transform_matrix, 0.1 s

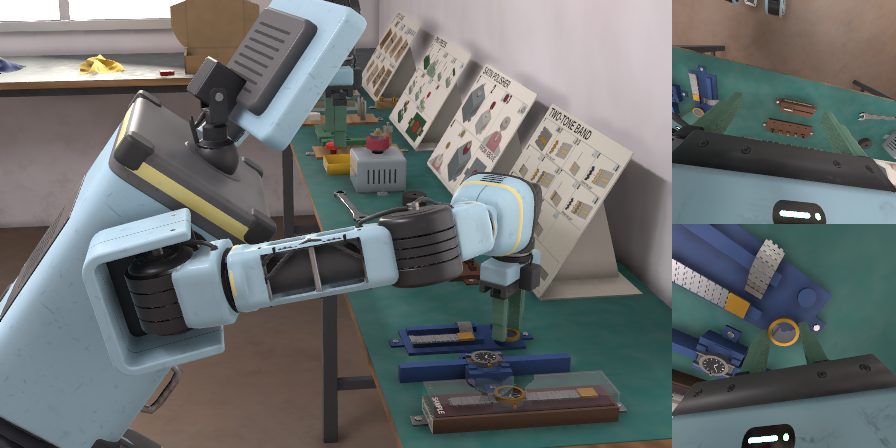R 606 -79 31, 0 0 -100, 71 71 0, 41. L 371 222 287, 0 0 -100, 0 100 0, 110. Base. Camera 145 -1510 693, 12 94 -31, 99 -13 0
right matrix: -0.706 0.709 -0.004 0.606 0.709 0.706 0.003 -0.079 0.005 -0.001 -1.000 0.031; gripper: 0.041
left matrix: -1.000 -0.001 0.000 0.371 -0.001 1.000 -0.001 0.222 0.000 -0.001 -1.000 0.287; gripper: 0.110
base: 0.000 0.000 0.000

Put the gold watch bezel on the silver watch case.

right matrix: -0.704 0.710 -0.005 0.606 0.710 0.704 0.004 -0.079 0.006 -0.001 -1.000 0.031; gripper: 0.005
